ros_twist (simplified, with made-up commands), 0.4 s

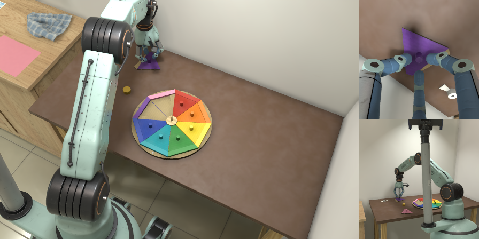R 575 174 45, 0 0 -100, -33 94 0, 27, tips 0 -22 147, 19 11 146, -18 11 146. Base. Camera -188 -351 1025, 48 24 -84, 45 -89 0

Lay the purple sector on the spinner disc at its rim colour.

twist: {linear: {x: 0.001, y: -0.001, z: -0.044}, angular: {x: 0.00, y: 0.00, z: 0.00}}
gripper: {position: 0.018}
thumb: {thumb_x: 0.000, thumb_y: 0.014, thumb_z: 0.000}
index: {index_x: -0.010, index_y: -0.005, index_z: 0.000}
middle: {middle_x: 0.010, middle_y: -0.005, middle_z: 0.000}
cmd_vel: {linear: {x: 0.000, y: 0.000}, angular: {z: 0.000}}
